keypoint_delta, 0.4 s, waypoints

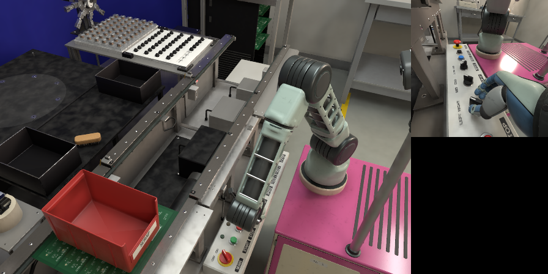R 150 970 730, -29 85 44, 90 9 43, 21, tips 13 23 105, 17 56 105, 3 56 105, -11 56 102, -24 58 92. Camera 1687, 0 66 75, 100 -1 0

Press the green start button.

R502479503493502490499502499t500499500i500500500m500500500r500500500l500500500
